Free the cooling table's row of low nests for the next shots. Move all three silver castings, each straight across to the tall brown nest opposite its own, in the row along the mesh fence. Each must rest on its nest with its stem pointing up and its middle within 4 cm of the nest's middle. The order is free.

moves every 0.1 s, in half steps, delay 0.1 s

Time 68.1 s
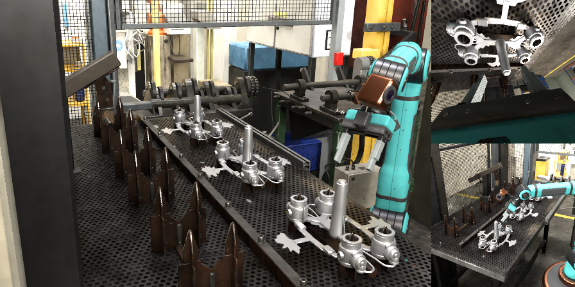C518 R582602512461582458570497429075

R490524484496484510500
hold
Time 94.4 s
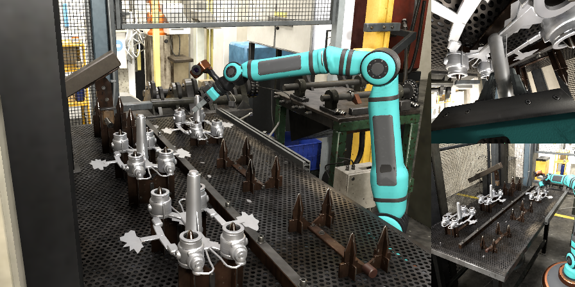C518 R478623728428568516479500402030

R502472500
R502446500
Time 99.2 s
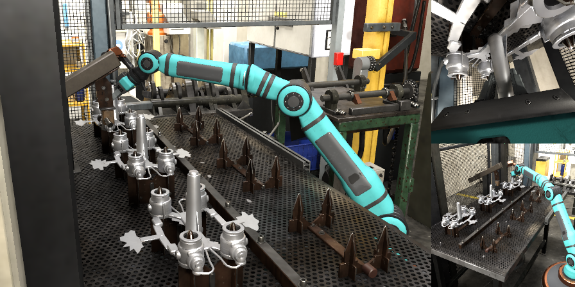C518 R397608703428567516479500402042

R502500502500500500522
hold
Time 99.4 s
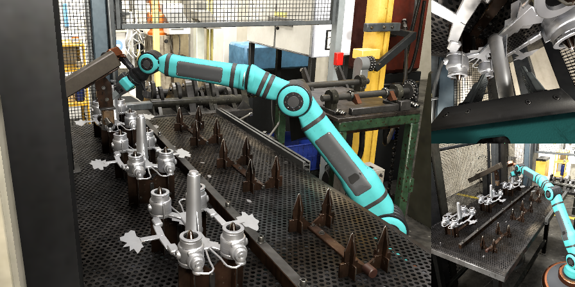C518 R397608703428567516479500402075

hold
R512488498
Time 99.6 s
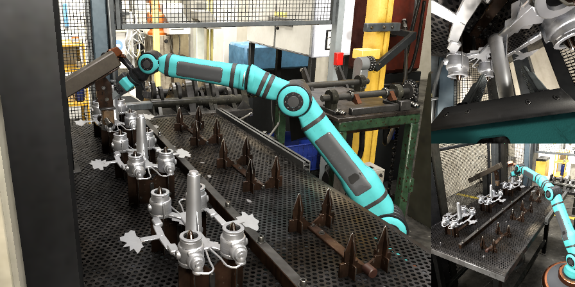C518 R397608703428567516479500402075

R528472494
R552450489
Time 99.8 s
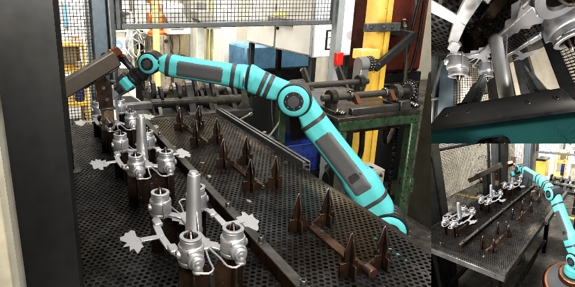C518 R397608703428567516479500402075

R576428485
R592412481
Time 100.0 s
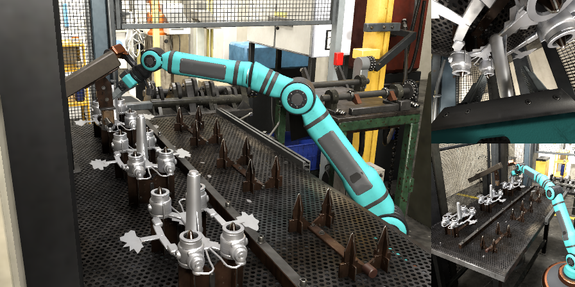C518 R401604702428567516479500402075

R602404479
R604402477
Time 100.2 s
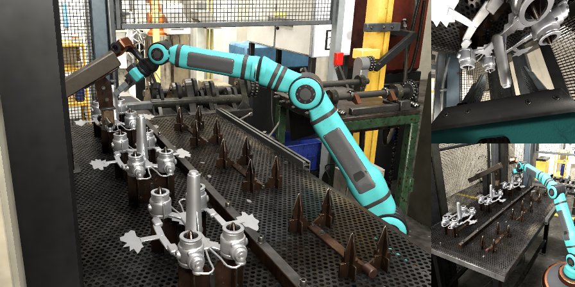C518 R409597700427567516479500402075

R602406479
R590414481
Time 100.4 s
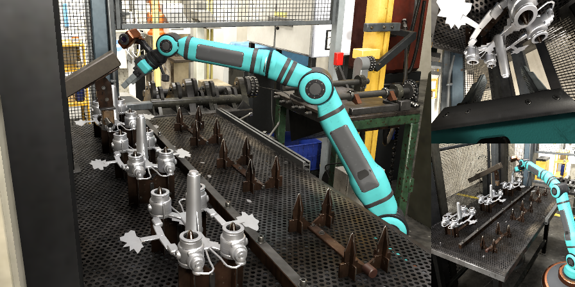C518 R417589698427567516479500402075

R574430485
R552452489
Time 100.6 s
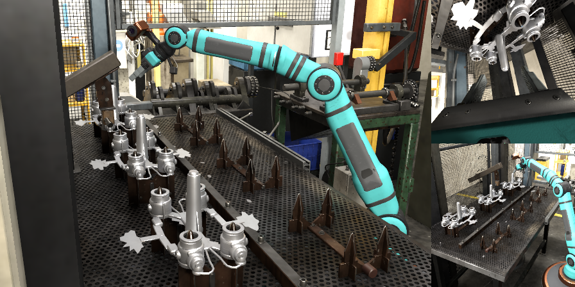C518 R424582697427567516479500402075

hold
hold
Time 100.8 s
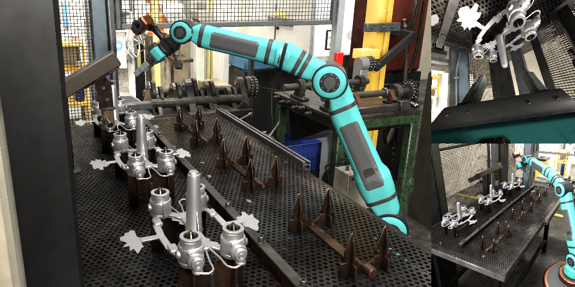C518 R429578696427567516479500402075

R504496500
hold
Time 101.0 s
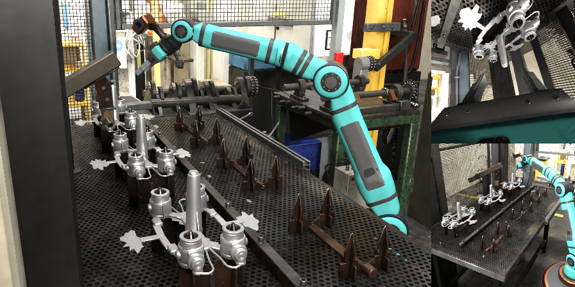C518 R429578696428567516479500402075

hold
hold
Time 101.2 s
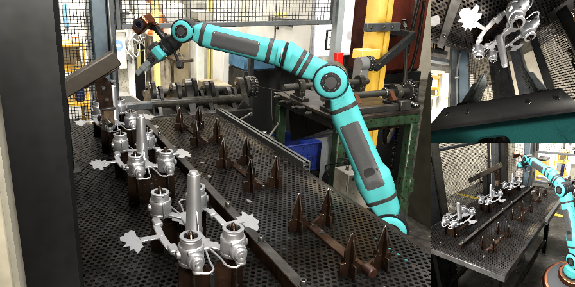C518 R429578696428567516479500402075

R504496502
hold
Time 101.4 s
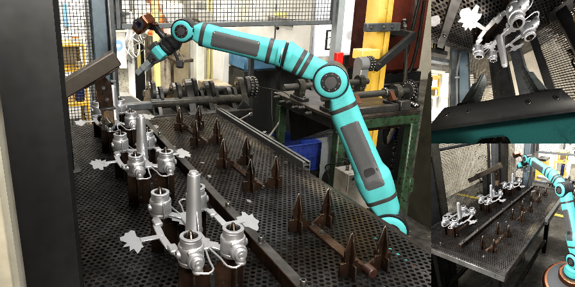C518 R429578696428567516479500402075

hold
R504496502
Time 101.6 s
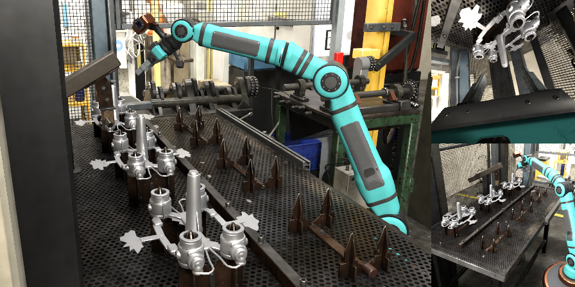C518 R429578696428567516479500402075

hold
hold
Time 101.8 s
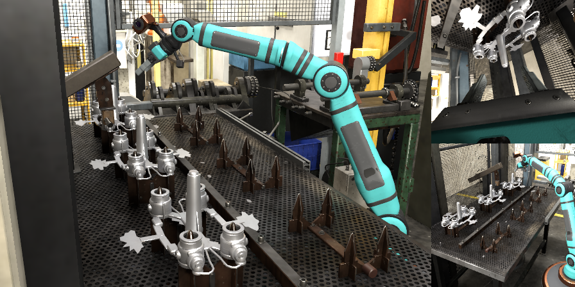C518 R429578696428567516479500402075

hold
hold
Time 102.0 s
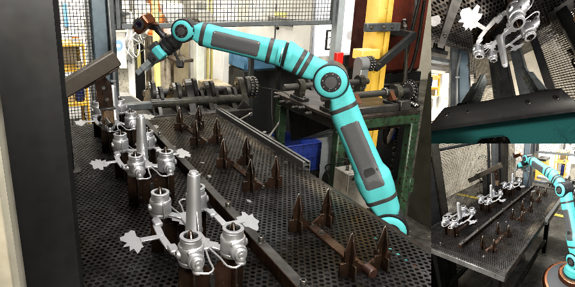C518 R429578696428567516479500402075

hold
hold
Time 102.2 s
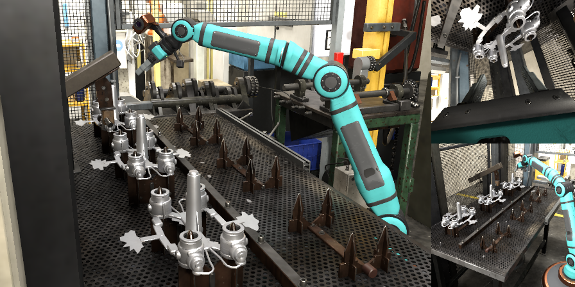C518 R429578696428567516479500402075

hold
hold
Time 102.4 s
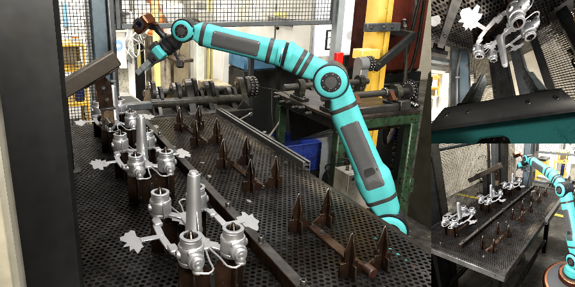C518 R429578696428567516479500402075

hold
hold
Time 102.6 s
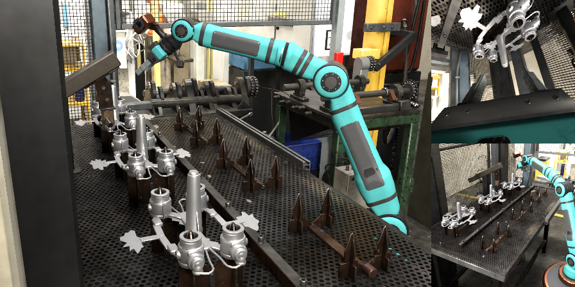C518 R429578696428567516479500402075

hold
hold
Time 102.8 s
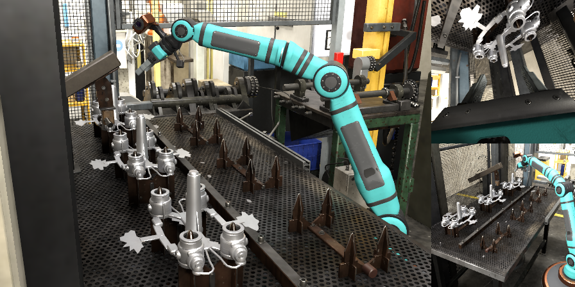C518 R429578696428567516479500402075

done
